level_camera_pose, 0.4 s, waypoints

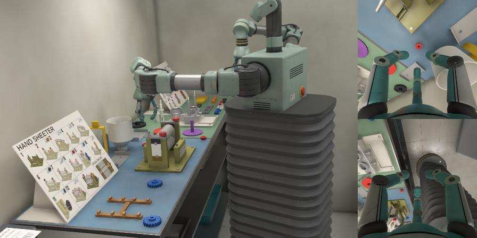R 307 399 2117, 0 100 0, 61 0 -79, 40, tips 0 -28 146, 25 14 147, -24 14 146. L -194 519 1844, 0 100 0, -46 0 -89, 42, tips 0 29 146, 25 -15 147, -25 -15 146. Base. Camera 669, -2 28 96, 100 7 0
R577600779500600500561500421040t500500500i500500500m500500500 L452630711500600500454500411042t500500500i500500500m500500500 B500500500

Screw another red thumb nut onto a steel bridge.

Rm501500500 L448636714500600500504500400042
